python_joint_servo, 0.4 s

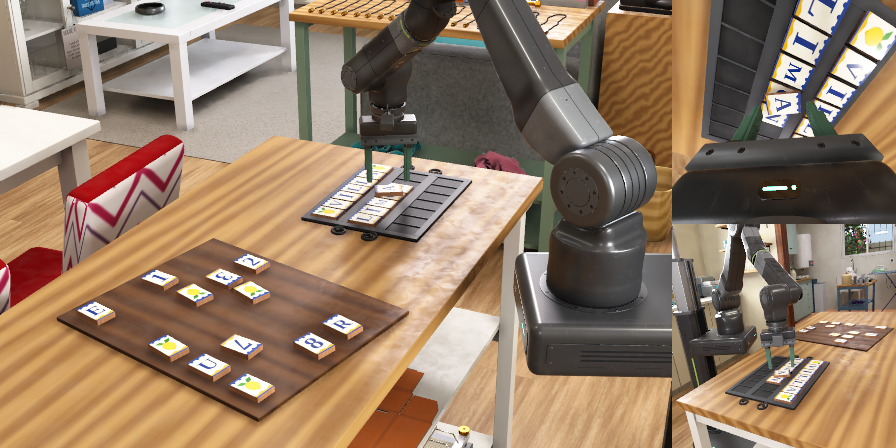R joints 47 52 76 0 52 38, 393 -456 54, 0 0 -100, 100 9 0, 64. Torso joints 456. Camera 353 1395 834, 7 -90 -43, -100 -7 -2
arm.servo_j([0.823, 0.907, 1.333, -0.004, 0.900, 0.656])
arm.gripper.move(0.064)
torso.move(0.456)

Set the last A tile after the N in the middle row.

arm.servo_j([0.826, 0.932, 1.336, -0.004, 0.872, 0.653])
